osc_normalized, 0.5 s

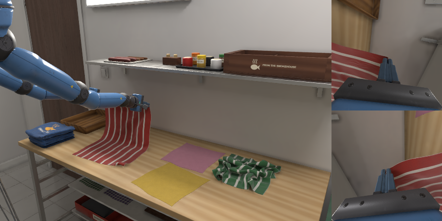R 879 -174 277, 93 1 -36, -36 -2 -93, 2. L 876 168 276, 93 0 -37, 37 -1 93, 2. Base. Camera -344 -1095 724, 80 52 -30, 54 -84 -2

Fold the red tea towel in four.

[0.000, 0.000, 0.000, 0.000, 0.000, 0.000, 0.88, 0.000, 0.000, 0.000, 0.000, 0.000, 0.000, 1.00, 0.063, 0.000, 0.000]
